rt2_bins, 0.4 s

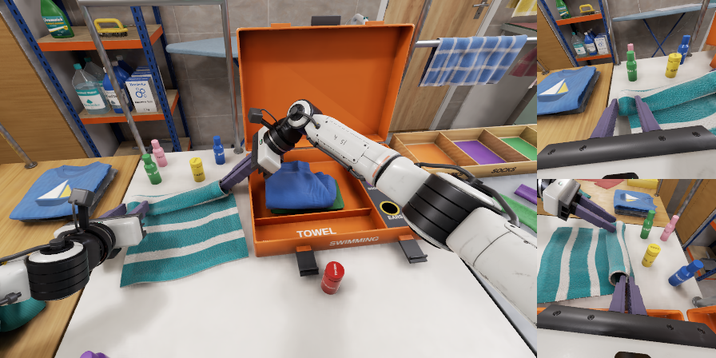R 625 58 836, 5 71 -71, 100 -7 0, 6. L 566 278 826, 87 7 -49, 8 -100 1, 40. Base. Head -5 42. Camera 153 -8 1268, 74 -7 -67, -9 -100 0

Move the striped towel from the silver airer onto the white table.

0 132 129 127 127 128 127 241 128 128 128 128 128 128 176 128 128 128 128 128
